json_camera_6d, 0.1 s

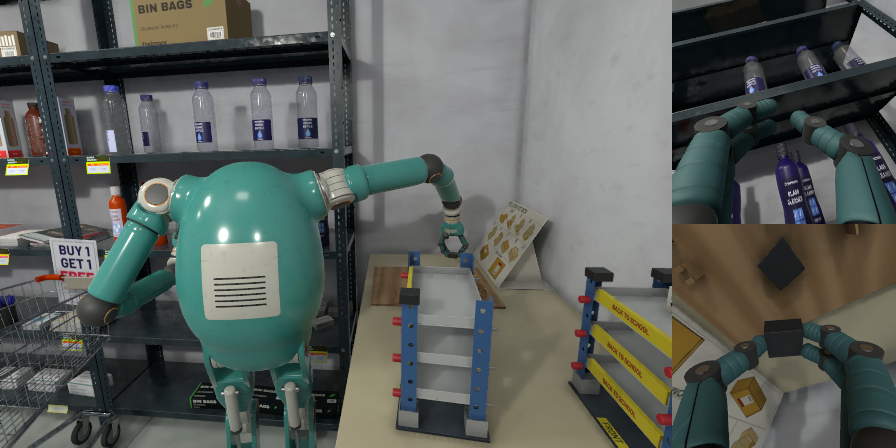R 482 118 1530, 16 89 43, -83 -11 54, 29, tips 0 -23 145, 12 23 147, -12 24 146. L -500 -46 1332, 20 -92 32, 97 23 5, 13, tips 0 15 145, 12 -15 146, -12 -15 146. Base. Camera 539, -3 -98 -21
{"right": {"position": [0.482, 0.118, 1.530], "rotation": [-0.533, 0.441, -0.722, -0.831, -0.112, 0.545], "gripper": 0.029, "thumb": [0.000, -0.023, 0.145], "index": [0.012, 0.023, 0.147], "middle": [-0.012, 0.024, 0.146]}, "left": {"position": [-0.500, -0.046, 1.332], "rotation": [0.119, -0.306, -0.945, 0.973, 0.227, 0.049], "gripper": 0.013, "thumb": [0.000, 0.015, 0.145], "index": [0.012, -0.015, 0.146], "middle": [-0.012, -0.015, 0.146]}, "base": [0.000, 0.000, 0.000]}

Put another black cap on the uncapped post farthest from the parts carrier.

{"right": {"position": [0.459, 0.082, 1.505], "rotation": [-0.416, 0.450, -0.790, -0.901, -0.088, 0.424], "gripper": 0.014, "thumb": [0.000, -0.004, 0.138], "index": [0.012, 0.006, 0.141], "middle": [-0.012, 0.009, 0.142]}, "left": {"position": [-0.500, -0.046, 1.332], "rotation": [0.119, -0.307, -0.944, 0.973, 0.227, 0.049], "gripper": 0.013, "thumb": [0.000, 0.015, 0.145], "index": [0.012, -0.015, 0.146], "middle": [-0.012, -0.015, 0.146]}, "base": [0.000, 0.000, 0.000]}
